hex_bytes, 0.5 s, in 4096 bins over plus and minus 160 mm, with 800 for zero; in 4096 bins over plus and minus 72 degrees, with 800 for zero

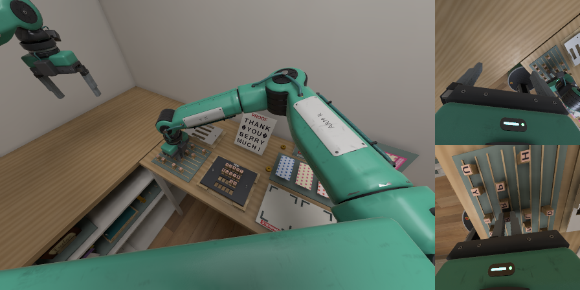R -166 537 383, 1 100 -1, 50 0 87, 13. L -477 264 458, 0 100 0, 99 0 12, 110. Camera 562, 0 76 65, 100 0 0

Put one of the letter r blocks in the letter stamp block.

67880556C800800800ED57FF800800800800800000
